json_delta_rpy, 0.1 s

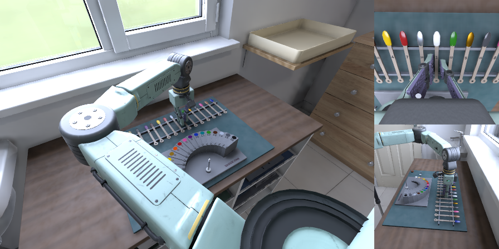R 749 -195 35, 0 0 -100, -7 -100 0, 14. Base. Camera 273 91 546, 60 -38 -70, -57 -82 -3

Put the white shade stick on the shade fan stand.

{"arm": {"position": {"x": 0.0, "y": -0.3, "z": 0.0}, "grip": 0.00}}
